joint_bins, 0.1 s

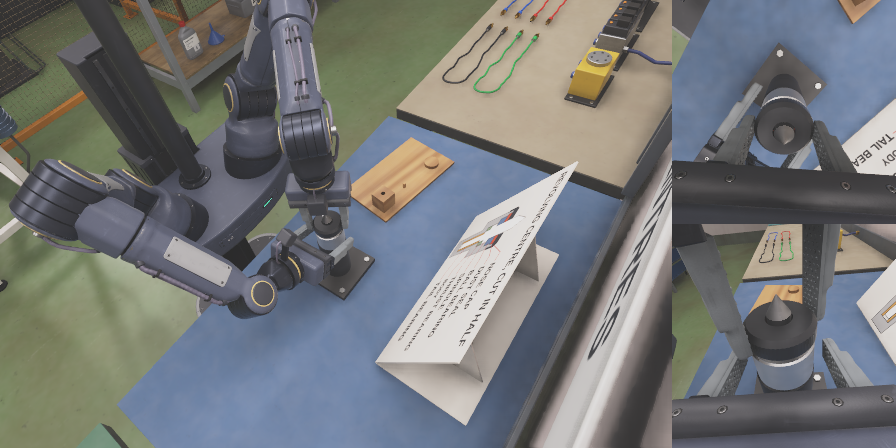R joints 2 41 2 103 61 60 -135, 462 3 134, -3 94 -34, 100 3 0, 79. L joints -22 38 16 83 -27 75 170, 462 3 178, 0 0 -100, 83 56 0, 59. Torso joints 505. Base. Camera 850 -328 832, -45 41 -79, 79 60 -14

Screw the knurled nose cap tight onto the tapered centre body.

128 128 128 128 128 128 128 183 128 128 128 128 128 128 128 112 128 128 128 128
